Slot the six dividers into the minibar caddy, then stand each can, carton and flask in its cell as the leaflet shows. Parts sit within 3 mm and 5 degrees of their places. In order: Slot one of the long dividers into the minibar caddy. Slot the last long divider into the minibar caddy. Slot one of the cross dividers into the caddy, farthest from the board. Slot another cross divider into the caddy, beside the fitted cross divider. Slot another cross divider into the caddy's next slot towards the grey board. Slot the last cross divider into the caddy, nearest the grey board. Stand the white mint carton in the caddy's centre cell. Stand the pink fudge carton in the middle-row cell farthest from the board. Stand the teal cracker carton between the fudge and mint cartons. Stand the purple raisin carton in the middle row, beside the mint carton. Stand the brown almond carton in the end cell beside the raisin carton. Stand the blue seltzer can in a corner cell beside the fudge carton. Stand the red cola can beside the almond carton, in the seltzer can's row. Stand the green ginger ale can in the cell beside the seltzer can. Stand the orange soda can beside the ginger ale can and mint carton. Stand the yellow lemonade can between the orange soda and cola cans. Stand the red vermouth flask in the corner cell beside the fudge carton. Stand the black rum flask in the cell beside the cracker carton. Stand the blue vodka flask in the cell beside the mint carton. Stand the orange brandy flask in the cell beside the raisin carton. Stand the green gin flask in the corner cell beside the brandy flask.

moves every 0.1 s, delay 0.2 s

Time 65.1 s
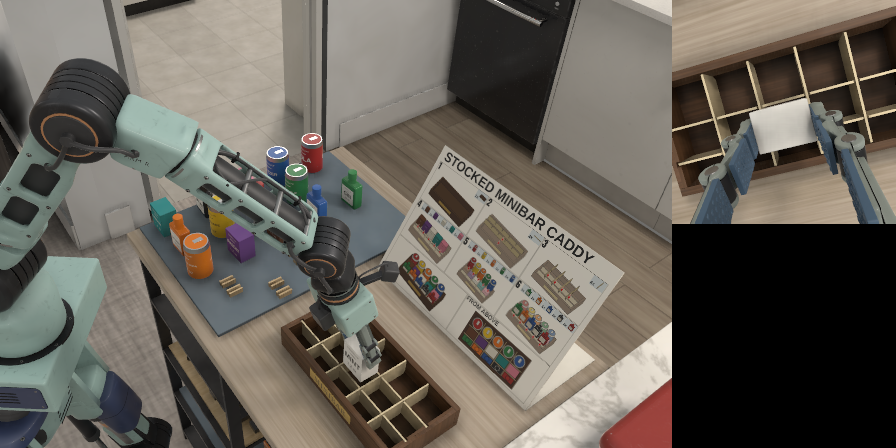C542 R514728422522596515557500418050e430606411

R500520500
R500515499
R500510499
R500504500
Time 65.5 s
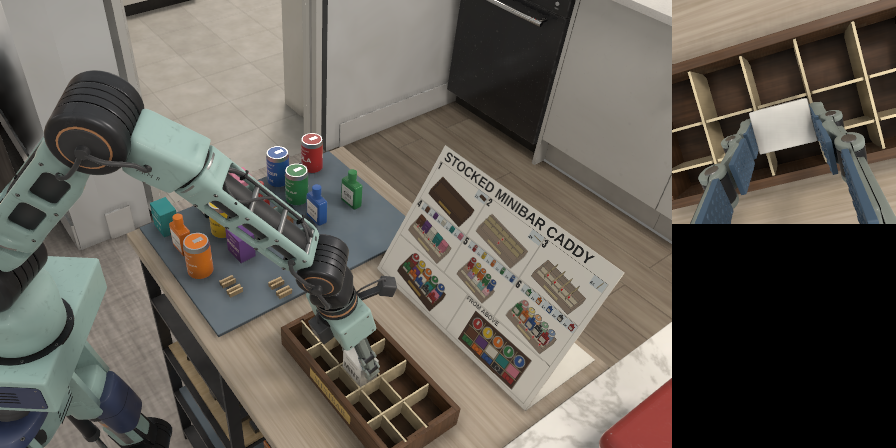C542 R514737422522596516556501417050e434609409

hold
hold
R500501500500500500518
hold
